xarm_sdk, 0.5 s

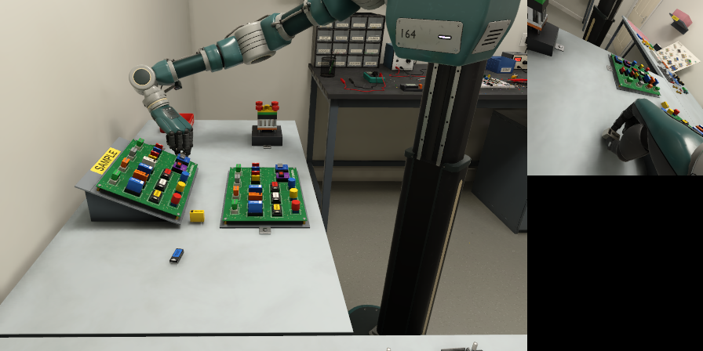R 379 -502 26, 0 0 -100, -26 97 0, 1, tips 15 34 124, 16 58 125, 7 44 72, -10 40 63, -21 39 57. Base. Camera 876 420 456, -59 -68 -44, -76 65 1
arm.set_servo_cartesian([378.9, -502.2, 25.6, 179.9, 0.1, -165.0])
arm.set_gripper_position(12)
arm.move_thumb(15.3, 34.4, 123.8)
arm.move_index(16.0, 57.6, 125.2)
arm.move_middle(6.6, 44.0, 71.9)
arm.move_ring(-9.8, 40.4, 63.4)
arm.move_little(-21.0, 39.3, 57.5)
base.move(0.0, 0.0, 0.0)

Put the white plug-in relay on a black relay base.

arm.set_servo_cartesian([378.6, -496.8, 55.2, 179.9, 0.0, -166.4])
arm.set_gripper_position(5)
arm.move_thumb(16.2, 47.2, 120.3)
arm.move_index(18.2, 45.4, 120.6)
arm.move_middle(6.6, 44.1, 66.2)
arm.move_ring(-9.8, 40.4, 58.8)
arm.move_little(-20.8, 39.7, 53.9)
base.move(0.2, 0.1, 0.0)
